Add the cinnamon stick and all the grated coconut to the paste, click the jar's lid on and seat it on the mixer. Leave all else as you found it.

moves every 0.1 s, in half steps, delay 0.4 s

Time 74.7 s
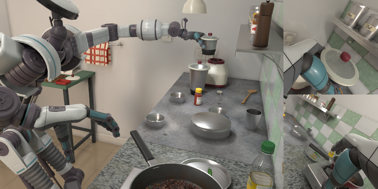C521 R467596405545588514584452526119t521486652i530630654m506630655e335492408 L614575678565550442433499425085t519499654i530394655m505394654e447560701

L553514572500474498500e562502463
L538516552502480500500e549502468
L526504533502486500500
L511502516
hold
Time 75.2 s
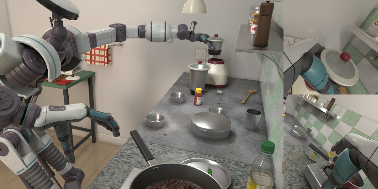C521 R467595405546588514584452526119t521486652i530630654m506630655e335492409 L630580702577550460454500411085t519499654i530394655m505394654e462559694

hold
hold
L500500498
hold
hold
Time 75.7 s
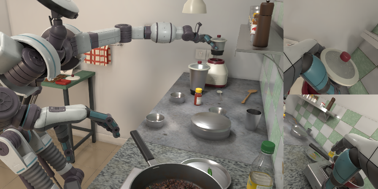C521 R467596405545588515584452526119t521486652i530630654m506630655e335492407 L637582711581550468464500407085t519499654i530394655m505394654e470559688

L498508500
L498524500
L500534502
L500534502
L500530500
